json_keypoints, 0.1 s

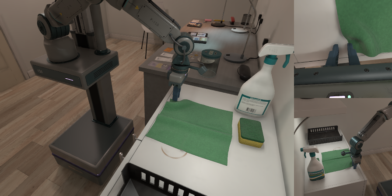R 64 627 813, 6 -1 -100, 100 0 6, 20. Camera 665 777 1255, -73 -35 -59, -43 90 -1
{"arm": {"points": [56.7, 627.7, 933.0, 43.7, 626.6, 812.1, 83.4, 626.5, 814.3]}}

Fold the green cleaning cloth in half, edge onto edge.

{"arm": {"points": [57.5, 626.8, 938.8, 42.3, 626.2, 818.1, 82.3, 626.0, 819.7]}}
